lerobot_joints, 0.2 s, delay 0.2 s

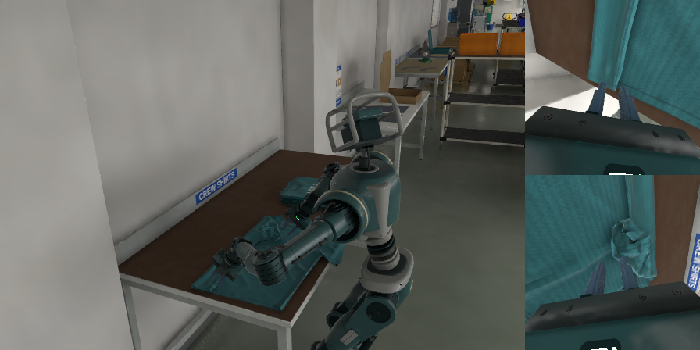R joints 64 41 -94 134 -155 93 6, 393 -122 862, 60 -2 -80, 80 -4 60, 26. L joints 69 71 -91 115 -138 52 -30, 495 314 855, 59 -2 -81, -81 3 -59, 24. Torso joints 379. Base. Camera -334 1490 1829, 43 -83 -37, -89 -44 -5
{"right_j1.pos": 64.0, "right_j2.pos": 41.0, "right_j3.pos": -93.9, "right_j4.pos": 133.9, "right_j5.pos": -155.1, "right_j6.pos": 92.6, "right_j7.pos": 6.1, "right_grip.pos": 24, "left_j1.pos": 68.8, "left_j2.pos": 70.7, "left_j3.pos": -90.9, "left_j4.pos": 115.5, "left_j5.pos": -137.7, "left_j6.pos": 52.1, "left_j7.pos": -29.9, "left_grip.pos": 21, "t1.pos": 379.1, "forward.pos": 0.0, "left.pos": 0.0, "turn_left.pos": 0.0}

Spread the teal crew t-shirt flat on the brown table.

{"right_j1.pos": 67.9, "right_j2.pos": 42.7, "right_j3.pos": -85.3, "right_j4.pos": 135.4, "right_j5.pos": -136.6, "right_j6.pos": 95.8, "right_j7.pos": 4.7, "right_grip.pos": 28, "left_j1.pos": 75.0, "left_j2.pos": 74.5, "left_j3.pos": -87.4, "left_j4.pos": 123.0, "left_j5.pos": -122.7, "left_j6.pos": 64.4, "left_j7.pos": -36.1, "left_grip.pos": 30, "t1.pos": 379.1, "forward.pos": -0.2, "left.pos": -0.2, "turn_left.pos": 0.0}
